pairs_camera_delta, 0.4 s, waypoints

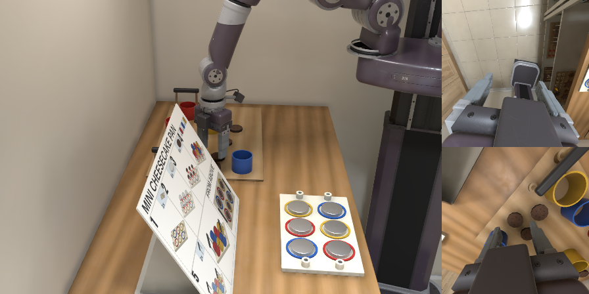R -22 6 1392, 0 88 47, -75 -31 58, 61. L 658 52 967, 0 88 47, -95 -15 28, 94. Base. Camera 1594, 0 -88 -47

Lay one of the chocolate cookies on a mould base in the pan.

R: position x=+0 y=+41 z=+21 rotation rx=+0.1 ry=-0.2 rz=-0.2 grip=-8 | L: position x=+0 y=+0 z=+0 rotation rx=+0.0 ry=+0.0 rz=+0.1 | base forward=+0 left=+0 turn_left=+0.0
